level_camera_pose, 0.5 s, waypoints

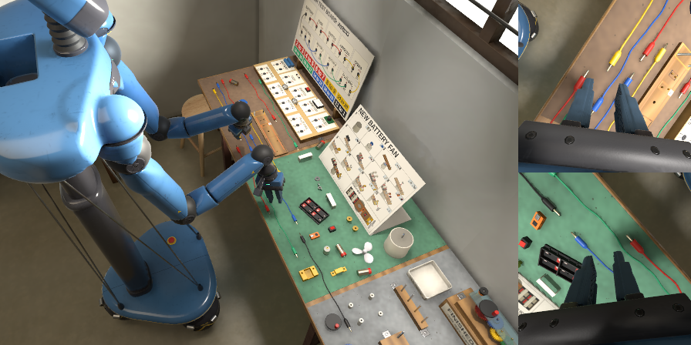R 67 1231 814, 23 96 -14, -94 26 22, 25. L -79 1244 1161, -6 93 37, 66 -24 71, 30. Base. Camera 1339, 0 80 61, 100 0 0
R517808454523596486406526522025 L480811540494593537566476571030 B500500500

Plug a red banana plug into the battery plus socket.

R516809454523596486406526522025 L478821534473569567591496542030
